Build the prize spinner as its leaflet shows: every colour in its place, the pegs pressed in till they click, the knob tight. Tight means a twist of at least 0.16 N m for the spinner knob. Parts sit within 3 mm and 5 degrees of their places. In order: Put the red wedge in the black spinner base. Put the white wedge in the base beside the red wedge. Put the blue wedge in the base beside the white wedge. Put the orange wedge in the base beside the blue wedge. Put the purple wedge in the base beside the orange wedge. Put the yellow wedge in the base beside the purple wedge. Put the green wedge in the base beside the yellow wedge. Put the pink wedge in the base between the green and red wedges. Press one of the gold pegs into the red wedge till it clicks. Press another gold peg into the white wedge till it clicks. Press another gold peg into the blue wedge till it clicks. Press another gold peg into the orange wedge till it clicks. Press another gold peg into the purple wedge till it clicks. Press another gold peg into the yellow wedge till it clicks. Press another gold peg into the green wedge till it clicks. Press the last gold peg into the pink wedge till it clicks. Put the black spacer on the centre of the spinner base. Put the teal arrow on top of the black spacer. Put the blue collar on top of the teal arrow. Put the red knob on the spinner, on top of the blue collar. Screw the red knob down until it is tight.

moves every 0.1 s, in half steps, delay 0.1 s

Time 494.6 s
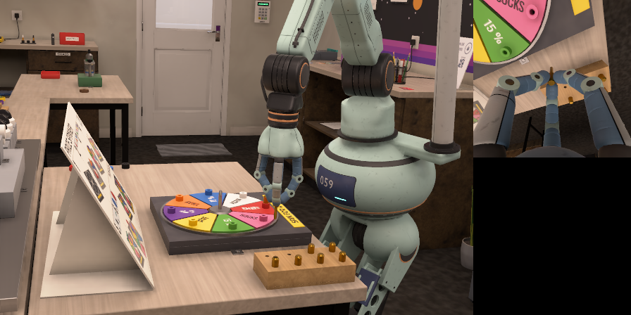C515 R526588536499600499579500438007t500488646i509505646m490506646e558471593

R468500619502504499500
R469500621
R469502621501504502500
R467504617501504502500
R469506616503504501500
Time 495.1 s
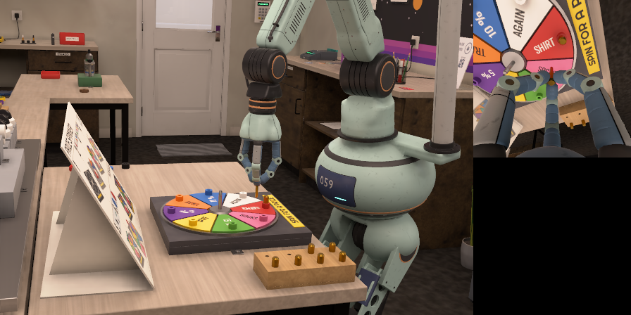C515 R517589569499600499576500435007t500488646i509505646m490506646e556461610

R471508608502504499500
R477510586
R484512557503502501500
R491508528
hold
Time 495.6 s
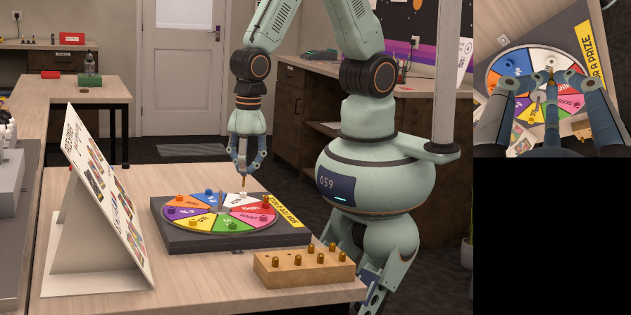C515 R512591591500600499575500433007t500488646i509505646m490506646e553458620

hold
hold
hold
R502512499t500517490i478488484m521487485
R504522500t500519489i477487482m522486483
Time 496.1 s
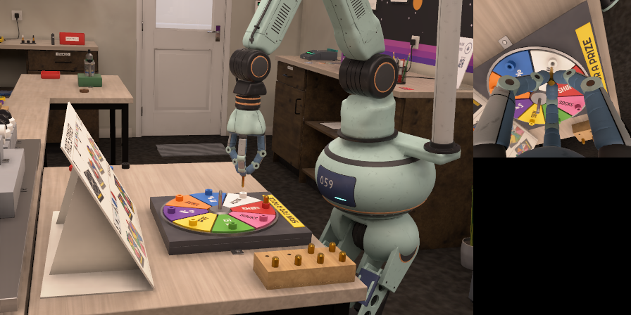C515 R511591592499600500574500433007t500488646i509505646m490506646e553458620

R502522499m523486483
R500518500
R500522500
R500528500
R500532500
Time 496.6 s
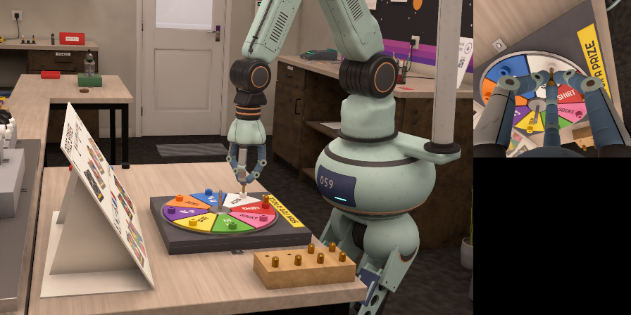C515 R512598592499600500574501433007t500488645i509505645m490505645e549461618

R500534500
R503532501
R503534501
R500522500
hold
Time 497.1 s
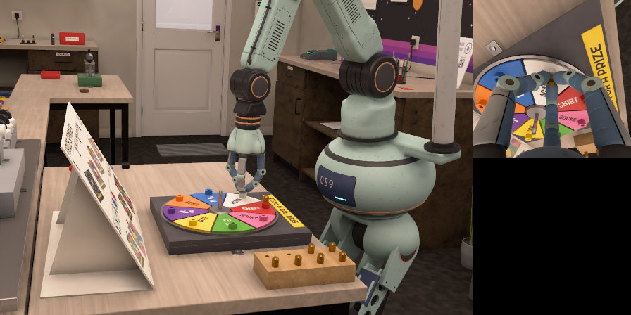C515 R512603592499600500574501433006t500488645i509505644m490505645e546464615

R500512500
R503504501
R503500501
R500496500
R500496500
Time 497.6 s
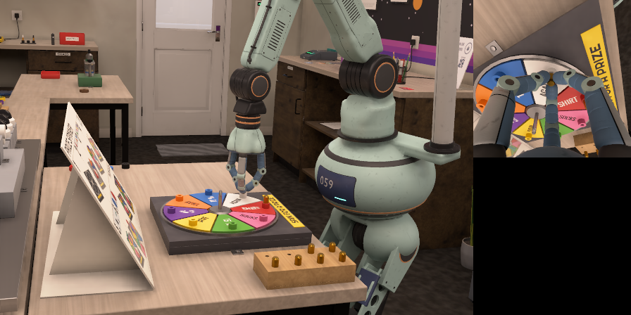C515 R512602592499600500574501433007t500488645i509505645m490505645e546464615

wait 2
Rt500510495i488493492m513493492
R500500500t500500499i499500500m501500500
Rt500498500i502501500m498501500
R502494499t500496500i503502500m497502500
R502478496
R507464487
R518464455500498500500i502501500m498501500
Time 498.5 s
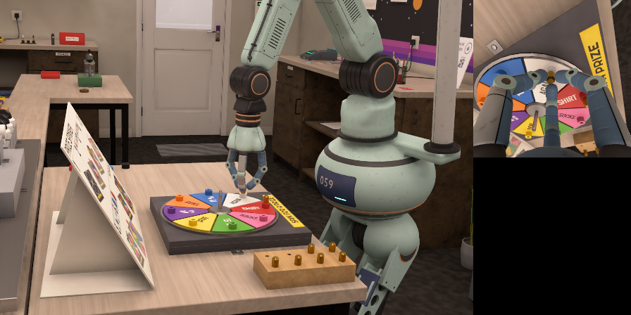C515 R512600592499600500574501433014t500484646i512507645m487507646e548462616

R532472422t500499501i503502501m498501501
R541482398500496500500t500498501i503502501m498502501
R545490389
R547496388499496498500i502501501
R547500388499496498500
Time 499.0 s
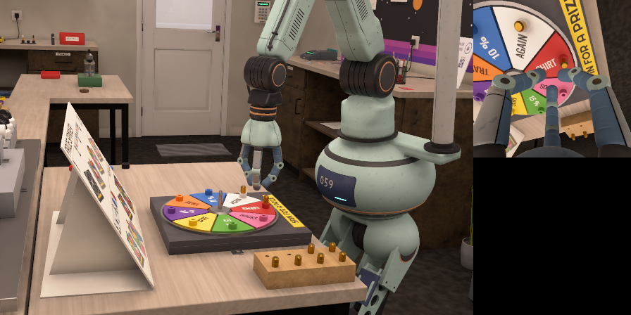C515 R520593571499600500576501435020t500482647i515509646m484509646e555461610

R546502387499496498500
R546504387497496499500
R545504389497496499500
R545506389500496500500
R545510392500496500500
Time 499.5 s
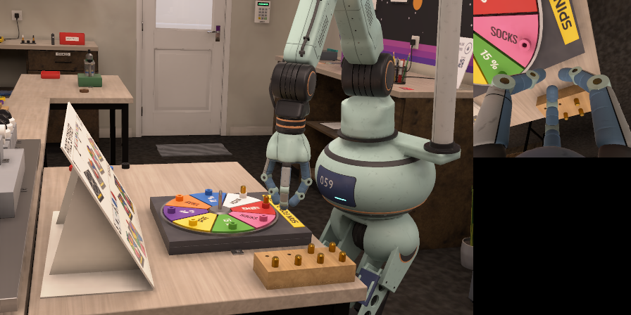C515 R533593540499600500578501438021t500481647i516509647m484509646e560469594

R543512398497496499500
R533512417
R521510444
R512504473
R504500491
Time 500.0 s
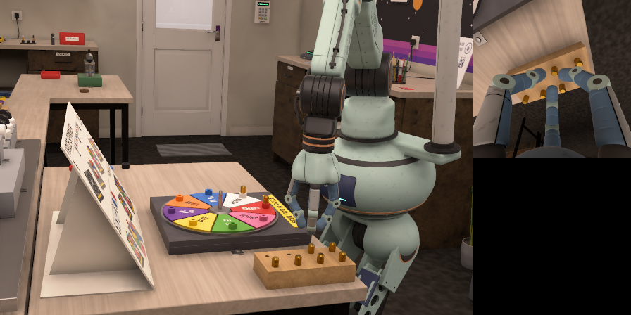C515 R543596516499600500580501440021t500481647i516509647m484509646e564480581

hold
hold
hold
R498516501
R498532501
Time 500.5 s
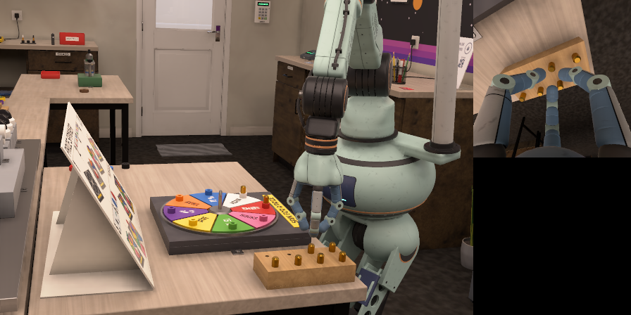C515 R543596515500600500580500440021t500481647i516509647m484509646e564480580

R498538501
R497534499t500505500i496498500m504498500
R500526500
R500514500t500505500i496497500m504497500
R500508500t500505500i496497500m504497500
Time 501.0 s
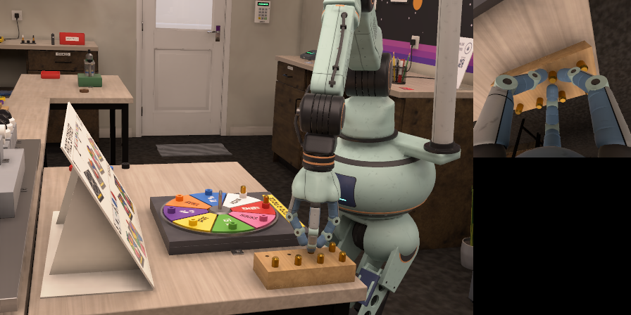C515 R543604515500600500580500440015t500485647i514508647m486508647e563485577

Rt500501499i499499499m501499499
Rt500506497i492496496m508496496
Rt500511494i485492491m514492491
Rt500514492i482490488m518490488
Rt500513493
